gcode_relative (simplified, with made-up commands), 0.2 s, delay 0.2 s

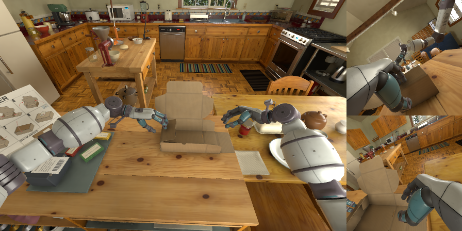R 753 -183 116, -20 77 -60, 98 11 -18, 35, tips 22 30 153, 30 85 154, 6 86 154. L 690 171 83, 8 -54 -84, -11 83 -55, 51, tips 21 -22 153, 30 -94 155, 6 -94 155. Base. Head 9 41. Camera 164 13 647, 74 11 -66, 15 -99 0

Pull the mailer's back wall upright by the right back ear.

T1 G91 G1 X17.4 Y7.3 Z-12.1 A-0.2 B0.6 C0.0 S35.0
T2 G91 G1 X0.0 Y0.0 Z0.0 A0.0 B0.0 C0.0 S50.8
